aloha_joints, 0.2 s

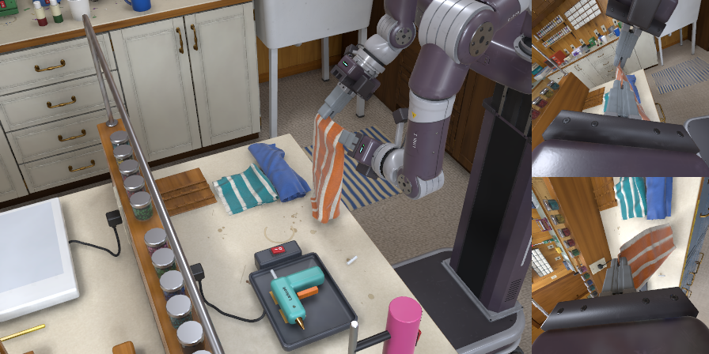R joints -39 4 81 86 44 -38 -98, 408 -33 1059, 70 1 -71, -71 -1 -70, 3. L joints 16 64 27 90 -98 -77 142, 407 65 1056, 13 -97 -23, -81 3 -59, 3. Torso joints 923. Base. Camera 888 925 1780, -25 -72 -64, -93 36 -4
[0.278, 1.116, 0.469, 1.576, -1.714, -1.336, 2.473, 0.03, -0.678, 0.072, 1.421, 1.509, 0.770, -0.672, -1.715, 0.03, 0.923, 0.000, 0.000, 0.000]

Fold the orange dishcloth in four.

[0.281, 1.117, 0.467, 1.578, -1.729, -1.340, 2.482, 0.05, -0.681, 0.068, 1.417, 1.518, 0.777, -0.667, -1.718, 0.00, 0.923, 0.000, 0.000, 0.000]
